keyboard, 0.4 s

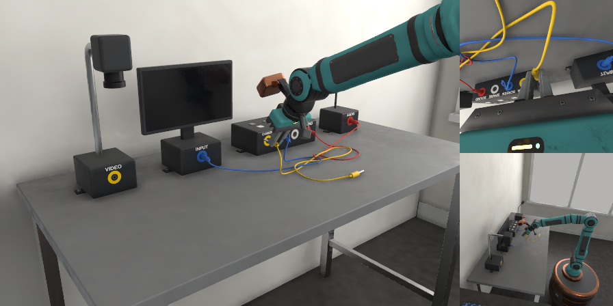R 128 352 1132, -31 81 50, -85 0 -53, 12. Camera 1235, 0 32 95, 100 1 0

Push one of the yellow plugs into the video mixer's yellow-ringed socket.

> a9 f5 w15 q2 x12
